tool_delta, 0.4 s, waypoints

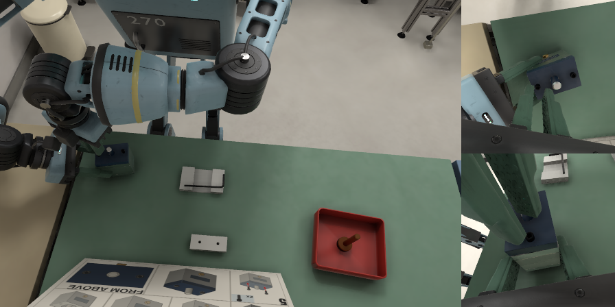R -259 709 336, 81 57 14, 17 0 -99, 48. L -263 633 337, 1 100 -2, 91 -2 -42, 13. Base. Camera 740, 5 89 46, 100 -5 0

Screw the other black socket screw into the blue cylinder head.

R500499500499501500490 L504507490500500395500 B500500500
